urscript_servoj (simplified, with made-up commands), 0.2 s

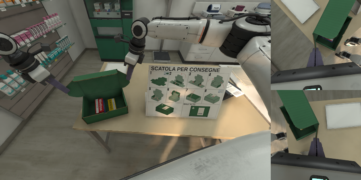R joints 99 30 -100 81 100 -73 -6, 568 -112 989, 13 20 -97, 83 -56 -1, 2. L joints 72 39 -57 83 77 -96 -17, 566 216 988, 14 -20 -97, -82 -58 0, 2. Torso joints 391. Base. Head -17 48. Camera 145 -23 1359, 64 -19 -74, -29 -96 0
right: servoj([1.7277, 0.5238, -1.7386, 1.4055, 1.7525, -1.2671, -0.1115])
right: rq_move(251)
left: servoj([1.2541, 0.6849, -0.9938, 1.4539, 1.3473, -1.6684, -0.2889])
left: rq_move(251)
set_torso([0.391])
set_base([0.000, 0.000, 0.0000])
set_head([-0.2953, 0.8383])

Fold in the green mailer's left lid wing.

right: servoj([1.7662, 0.5038, -1.7806, 1.4955, 1.6991, -1.2470, 0.2757])
right: rq_move(255)
left: servoj([1.2342, 0.6884, -0.9971, 1.5730, 1.2900, -1.6787, 0.0708])
left: rq_move(255)
set_head([-0.2932, 0.8364])
